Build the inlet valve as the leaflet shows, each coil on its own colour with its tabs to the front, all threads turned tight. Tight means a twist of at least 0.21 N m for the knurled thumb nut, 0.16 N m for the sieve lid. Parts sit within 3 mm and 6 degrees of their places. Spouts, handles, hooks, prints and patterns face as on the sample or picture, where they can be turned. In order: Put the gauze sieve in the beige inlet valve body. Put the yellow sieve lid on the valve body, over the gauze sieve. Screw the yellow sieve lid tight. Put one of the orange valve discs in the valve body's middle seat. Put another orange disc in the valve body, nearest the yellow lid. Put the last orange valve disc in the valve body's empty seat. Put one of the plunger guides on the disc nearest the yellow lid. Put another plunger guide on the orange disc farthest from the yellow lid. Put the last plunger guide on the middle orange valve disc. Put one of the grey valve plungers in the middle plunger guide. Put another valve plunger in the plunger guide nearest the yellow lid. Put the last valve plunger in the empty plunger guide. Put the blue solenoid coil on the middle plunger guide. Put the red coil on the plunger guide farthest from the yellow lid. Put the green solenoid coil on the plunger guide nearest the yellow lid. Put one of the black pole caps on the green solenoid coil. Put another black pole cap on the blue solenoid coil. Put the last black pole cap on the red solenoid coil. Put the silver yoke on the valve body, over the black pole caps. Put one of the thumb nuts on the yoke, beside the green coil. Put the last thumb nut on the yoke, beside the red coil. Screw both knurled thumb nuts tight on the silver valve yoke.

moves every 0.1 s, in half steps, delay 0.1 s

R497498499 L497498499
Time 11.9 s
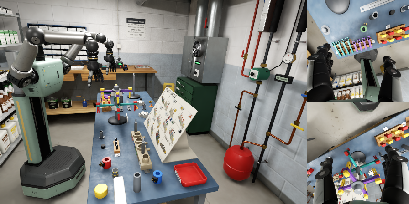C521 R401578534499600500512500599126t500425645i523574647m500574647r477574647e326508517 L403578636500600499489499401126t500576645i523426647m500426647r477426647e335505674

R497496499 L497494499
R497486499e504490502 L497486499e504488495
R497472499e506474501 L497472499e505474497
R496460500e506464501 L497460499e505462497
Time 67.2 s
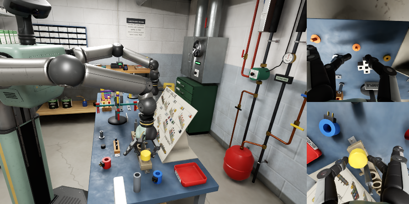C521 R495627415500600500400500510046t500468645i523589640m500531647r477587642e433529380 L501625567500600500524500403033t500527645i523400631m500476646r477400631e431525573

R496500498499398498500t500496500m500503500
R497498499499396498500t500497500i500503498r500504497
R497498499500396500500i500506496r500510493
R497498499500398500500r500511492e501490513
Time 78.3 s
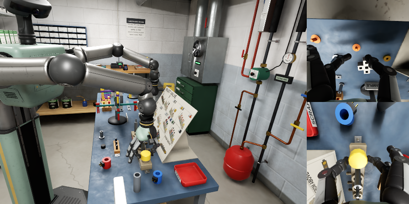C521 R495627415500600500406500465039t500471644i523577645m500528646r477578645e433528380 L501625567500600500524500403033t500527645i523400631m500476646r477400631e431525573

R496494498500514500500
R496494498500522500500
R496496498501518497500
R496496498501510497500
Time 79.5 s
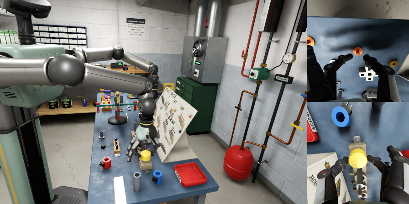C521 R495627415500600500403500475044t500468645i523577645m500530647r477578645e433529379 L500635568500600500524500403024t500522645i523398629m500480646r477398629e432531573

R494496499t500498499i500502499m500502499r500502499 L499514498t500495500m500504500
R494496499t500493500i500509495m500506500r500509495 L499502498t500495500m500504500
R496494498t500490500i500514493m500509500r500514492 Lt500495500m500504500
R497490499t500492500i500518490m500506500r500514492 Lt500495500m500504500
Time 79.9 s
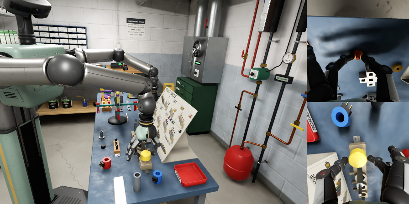C521 R495626415501600500403501476054t500463645i523585641m500535647r477585642e433528379 L500638569500600500524500403013t500516645i523397629m500485646r477397629e432534572

R497474499t500496500r500513491 Lt500495500m500504500
R494460499i500510492r500511492 L496492498t500497500m500504500
R483450492i500506495r500509493e492464491 L496474498t500495498i500501501m500507497r500501501
R466452484500502500500r500506495e486460474 L496450498t500487494i500505504m500521490r500505504
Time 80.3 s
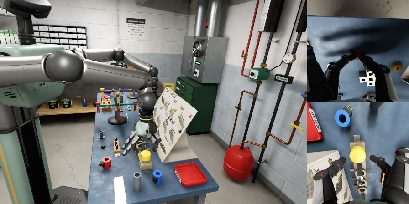C521 R494618414501600500403500476061t500459644i523598633m500538646r477599632e432523377 L500636569500600500524500403007t500513645i523398629m500488646r477398629e432533573

R440474469500506500500e477472444 L496422498501502497500t500479489i500506505m500531482r500506505
R417498458501508502500i500503497 L494402494502506499500t500481490i500506505m500528484r500506505
R409510453501510502500r500501499 L493392485502508499500i500506505m500527485r500506505e494444494
R412510454500514500500 L494392475502508499500t500483491i500506505m500526486r500506505
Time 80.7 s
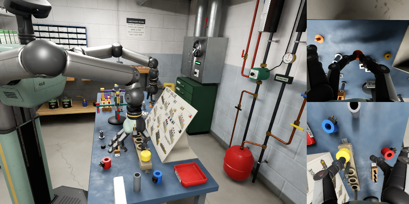C521 R480616408500600500402500480061t500459644i523601631m500538646r477602629e427519365 L500620568501600500521500402003t500511644i523403634m500490645r477403634e429526575

R410512455500516500500i500503497e457488432 L492396460503510501500t500483492i500507505m500525487r500507505
R407512454501516502500e452484435 L488406444503512501500i500507504r500507504
R407512454501516502500e451498437 L486432421502512499500i500504503r500504503e507458477
R407514454500514500500e448510436 L484460404503514498500t500484492i500505503r500505503e510458470
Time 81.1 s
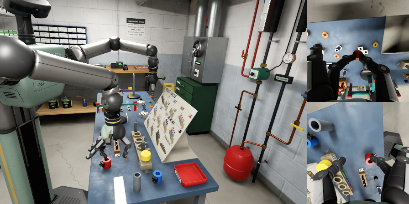C521 R461618398501600500400501492061t500459644i523600631m500538646r477602629e417517348 L499599558502600502513501401003t500511644i523412640m500490646r477412640e427515574

R410512455500512500500e447510441 L483486395503516498500i500505503m500524487r500505503e518468465
R412512454501510502500e444512445 L482504389504518500500t500485493i500502501r500502501
R427510463501506502500 L483512390503518498500i500502501m500524488r500502501
R445508473 L484514392502520496500i500502501r500502501
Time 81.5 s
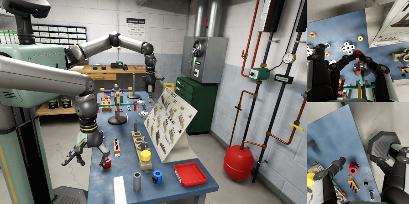C521 R442621388501600500400501501061t500459644i523600631m500538646r477602629e404519334 L495597534503600504501504400003t500511644i523415642m500490646r477415642e429508567

R468502487 L484514392501520497500
L484514392501520497500
L485514394502520496500
R500500500 L484514392502520496500i500502501m500523488r500502501e534492429
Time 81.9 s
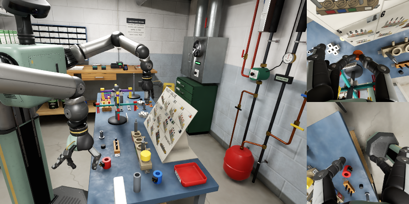C521 R436622386500600500400500501061t500459644i523600631m500538646r477602629e398521330 L492600510507600505486506401004t500511644i523417643m500490646r477417643e436507558

R497500499500502500500 L481512391502518496500
L481512391501518497500
L484512392501516497500
L484514392501514497500
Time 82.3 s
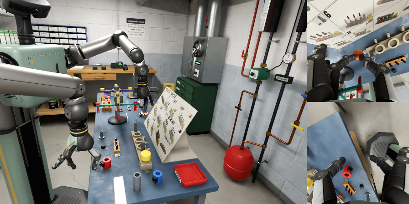C521 R436622385500600500400500502061t500459644i523600631m500538646r477602629e398521330 L489603485510599506472508404004t500511644i523418644m500490646r477418644e443506542

L483518395501512497500
L484528396501510497500
L485544405501510497500
L489560422499508498500
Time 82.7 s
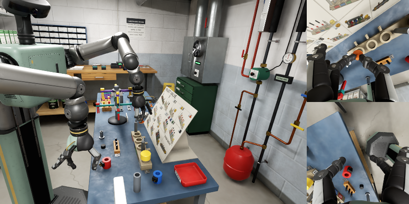C521 R436622385500600500400500502061t500459644i523600631m500538646r477602629e398521330 L486609462512599506464510407004t500511644i523419644m500490646r477419644e448509522

L491566451499506498500
L495560477499504498500
L497534495
L498510501
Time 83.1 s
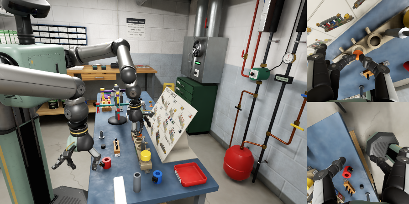C521 R436622385500600500400500502061t500459644i523600631m500538646r477602629e398521330 L485623452513599506460511409004t500511644i523419644m500490646r477419644e451518510

hold
R498498501 L498498504500502500500
hold
hold
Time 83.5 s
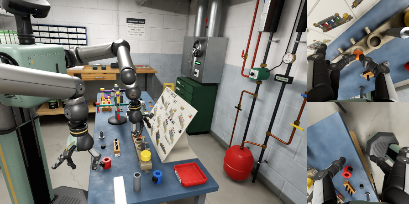C521 R436622385500600500400500502061t500459644i523600631m500538646r477602629e398521330 L485623452513599506459510409004t500511644i523419644m500490646r477419644e451519510

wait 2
R498498504 L498498504
R499500506 L497498507
hold
R500498504
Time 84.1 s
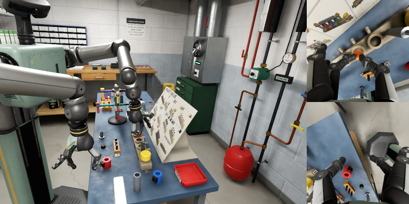C521 R436622386500600500400500502061t500459644i523600631m500538646r477602629e399521330 L485623452513599506460510409004t500511644i523419644m500490646r477419644e451518510

hold
hold
L498512501
L498522501500498500500
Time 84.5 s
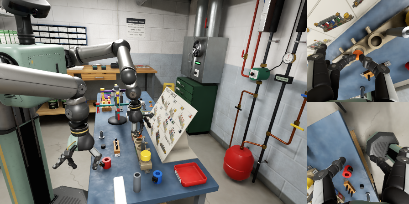C521 R437622386500600500400500502061t500459644i523600631m500538646r477602629e399521330 L485623452513599506460510409004t500511644i523419644m500490646r477419644e451519510

L497522502
L497514502
L496506500
L493502500498500501500
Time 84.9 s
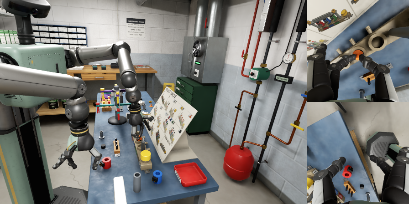C521 R437622386500600500400500502061t500459644i523600631m500538646r477602629e399521330 L485628452513599506460511409004t500511644i523419644m500490646r477419644e451521509

L498502501493500511500
L506504506489500521500
L505504504492500517500
hold
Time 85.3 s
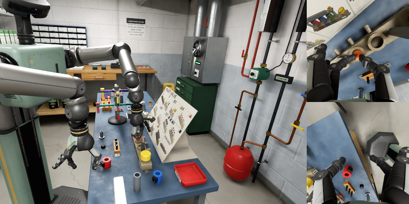C521 R436622386500600500400500502061t500459644i523600631m500538646r477602629e399521330 L485629452503600501460502408004t500511644i523419644m500489646r477419644e452524511

hold
L497496502
Lt500489496i500501500m500518492r500501500
L499500503t500496499m500506498
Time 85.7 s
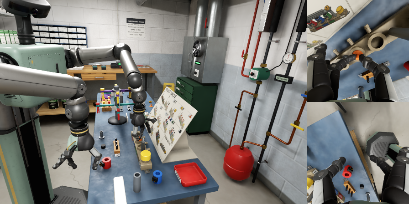C521 R436622386500600500400500502061t500459644i523600631m500538646r477602629e399521330 L485629452502600501460501409004t500511644i523419644m500489646r477419644e452524511

Lt500500499i500499500m500499500r500499500
Lt500500499i500499500r500499500
Lt500501499
L497494502t500501500m500500499
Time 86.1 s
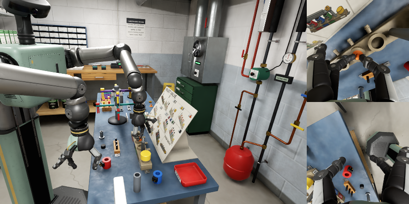C521 R437622386500600500400500502061t500459644i523600631m500538646r477602629e399521330 L485629452502600501460501408007t500512644i523418644m500487646r477418644e452524511

L498488504t500503500m500498500
L500472507500498500500t500508500i500493496m500493500r500493496
L500454514500496500500t500512500i500486491m500489500r500486491e495470510
L505442542500484500500i500485490m500490500r500485490e492462533
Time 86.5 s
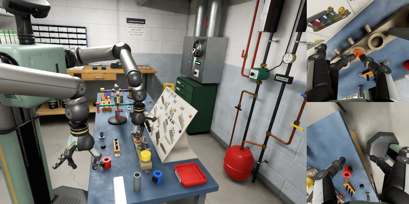C521 R437622386500600500400500502061t500459644i523600631m500538646r477602629e399521330 L485626453502600501460501408012t500515644i523417644m500485646r477417644e452522512

L510436569500472500500t500508501i500487490r500487490
L514434583500464500500i500491493r500491493
L515434588500462500500i500494495r500494495
L516436589500456500500t500501500e478464563
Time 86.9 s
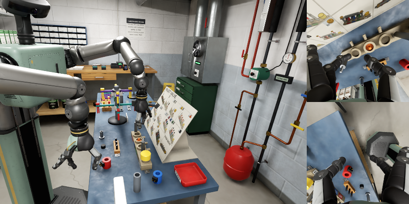C521 R436622386500600500400500502061t500459644i523600631m500538646r477602629e399521330 L488611468502600501482501402032t500526645i523400631m500476646r477400631e448512528

L514438590500450500500i500499499r500499499e474458556
L513440589500442500500i500499499r500499499e474466552
L514444590500436500500e472466546
L514448593500430500500i500498498r500498498e472472546
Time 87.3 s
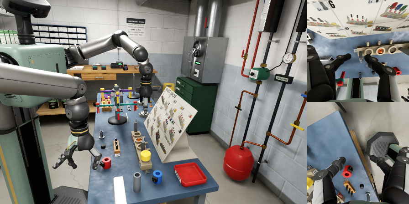C521 R437622386500600500400500502061t500459644i523600631m500538646r477602629e399521330 L491599485502600501516501401033t500526645i523399631m500475646r477399631e444505539

L512452594500426500500e472472541
L510464591500426500500e476482537
L509468589500424500500e478496537
L505476587500424500500e480494532
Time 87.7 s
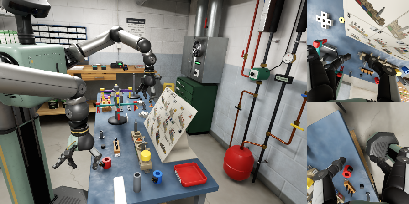C521 R437622386500600500400500502061t500459644i523600631m500538646r477602629e399521330 L495588508501600501571500429033t500526645i523399631m500475646r477399631e435499552

L507482586500424500500e480494529
L504490582500426500500e486506530
L503500581500426500500e490518532
L503506583500424500500e491522531
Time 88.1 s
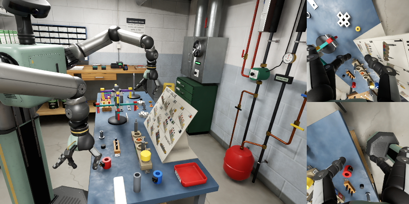C521 R436622386500600500400500502061t500459644i523600631m500538646r477602629e399521330 L496585527500600500598500480033t500526645i523399631m500475646r477399631e431500561

L504514582500424500500e492524529
L503520583502424499500
L502524582502424499500
L500530583500426500500
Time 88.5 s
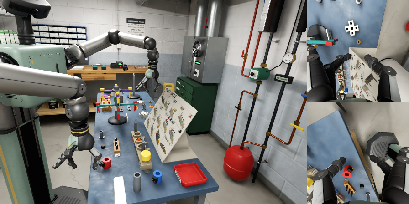C521 R437622386500600500400500502061t500459644i523600631m500538646r477602629e399521330 L498589545500600500593500538033t500526645i523399631m500475646r477399631e428506568

L498536587500426500500
L495544590502426499500
L494550591502428499500
L494554589500434500500
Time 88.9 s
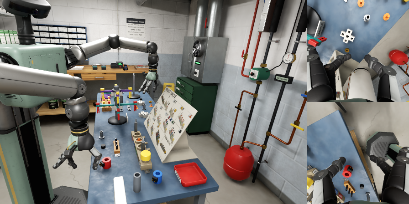C521 R437622386500600500400500502061t500459644i523600631m500538646r477602629e399521330 L497597562500600500563501578033t500526645i523399631m500475646r477399631e426512574

L493558590500438500500
L492560588502446499500
L492560585502452499500
L491562584501458497500
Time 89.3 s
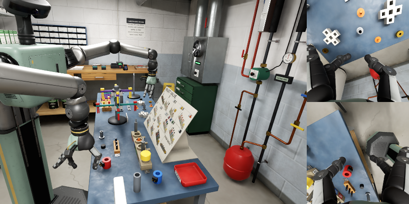C521 R437622386500600500400500502061t500459644i523600631m500538646r477602629e399521330 L496610583499600500521501598033t500526645i523399631m500475646r477399631e424521578

L491562579501464497500
L492552566500472500500
L494540551500478500500
L497520525502488499500
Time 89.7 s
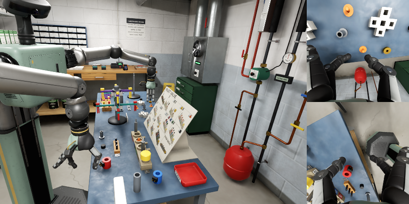C521 R437622386500600500400500502061t500459644i523600631m500538646r477602629e399521330 L494624601500600499493501600033t500526645i523399631m500475646r477399631e426530578

hold
L496496498
hold
L499498498t500498500i500498498m500501500r500498498
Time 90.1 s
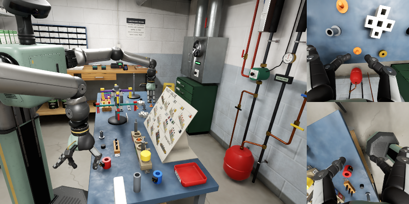C521 R437622386500600500400500502061t500459644i523600631m500538646r477602629e399521330 L494627604500600500487500599033t500526645i523399631m500475646r477399631e427533578

L507506496t500495500m500504500
L511518495
L510532496t500495500m500504500
L505540497t500495500m500504500
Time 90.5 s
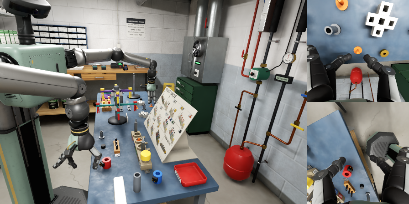C521 R437622386500600500400500502061t500459644i523600631m500538646r477602629e399521330 L496630604500600500487500599026t500522645i523400632m500478646r477400631e431536574

L499536498t500495500m500504500
L499526498t500495500m500504500
L497512499t500495500m500504500
Lt500495500m500504500
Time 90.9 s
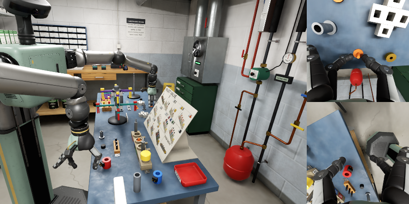C521 R437622386500600500400500502061t500459644i523600631m500538646r477602629e399521330 L497637604500600500487500599018t500518645i523400632m500482646r477400632e432540573

Lt500495500m500504500
L496496498m500504500
Lm500504500
L496494498t500499500m500501500
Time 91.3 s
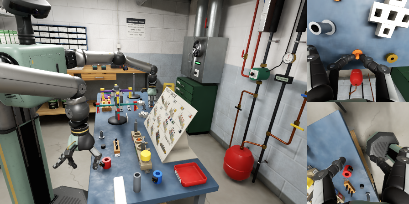C521 R437622386500600500400500502061t500459644i523600631m500538646r477602629e399521330 L497638604500600500488500599009t500513645i523400632m500486646r477400632e432540573

L496476498t500491496i500499499m500513494r500499499
L496454498t500482491i500502502m500525486r500502502
L496426493500504500500t500480489i500505504m500529483r500505504
L495408484500506500500t500482490i500507505m500527485r500507505
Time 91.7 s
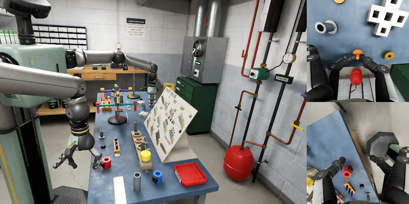C521 R437622386500600500400500502061t500459644i523600631m500538646r477602629e399521330 L497633604500600500487500599004t500511644i523401632m500489645r477401632e431537574

L493400469502506499500t500481490i500507505m500528484r500507505
L492404453502508499500t500481490i500507505m500530483r500507505
L491418433501510502500t500480490i500507504r500507504
L492436415501510502500i500506504m500531482r500506504e487458501
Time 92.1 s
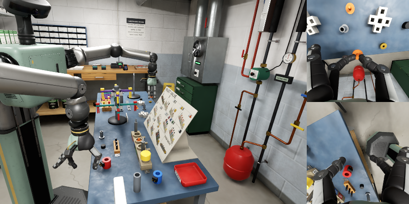C521 R436622386500600500400500502061t500459644i523600631m500538646r477602629e399521330 L496610596501600501493499600003t500510644i523410639m500489645r477410639e425524579

L490454402502510499500e490470504
L489470396502512499500i500505503m500530483r500505503e497482499
L491484395500512500500t500481490i500503501r500503501e507484489
L491492392500514500500e514482482
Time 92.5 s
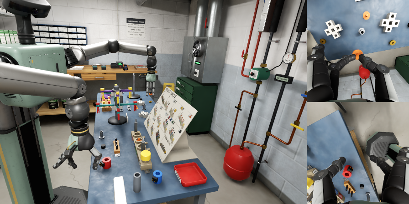C521 R437622386500600500400500502061t500459644i523600631m500538646r477602629e399521330 L495602577502600502501498600003t500510644i523415642m500489645r477415642e422519580

L492496394502516499500i500501500m500529484r500501500e517476475
L491498392502518499500t500482490i500504502r500504502e521476470
L491498392500518500500e526484467
L491498392500518500500e530490465
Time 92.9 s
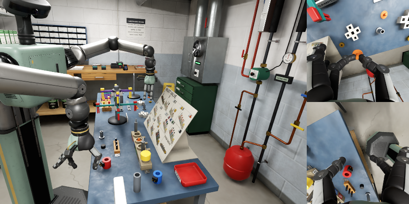C521 R437622386500600500400500502061t500459644i523600631m500538646r477602629e399521330 L494602554503600503513497599003t500510644i523418643m500489645r477418643e425514576

L491500392501520497500e532490461
L491498392501520497500e533488455
L491496392501520497500e536490449
L491498395502522499500e536492444
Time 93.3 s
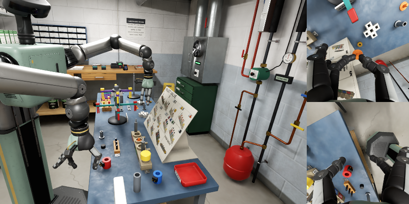C521 R437622386500600500400500502061t500459644i523600631m500538646r477602629e399521330 L493602527504600503529495596003t500510644i523421645m500489645r477421645e433511565

L492498394499522498500e537494439
L491498392499520498500e536490433
L492498394501520497500e532480423
L493500396501518497500e528476416
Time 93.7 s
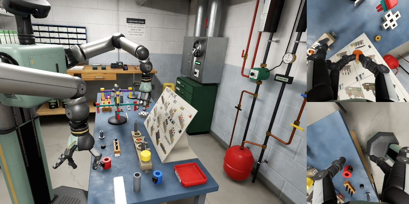C521 R437622386500600500400500502061t500459644i523600631m500538646r477602629e399521330 L492601506506600503542495591003t500510644i523421645m500489645r477421645e438509555

L492498394501518497500e527484415
L491498395499516498500e526496417
L492498394499516498500e524502414
L493500398499514498500e519504410
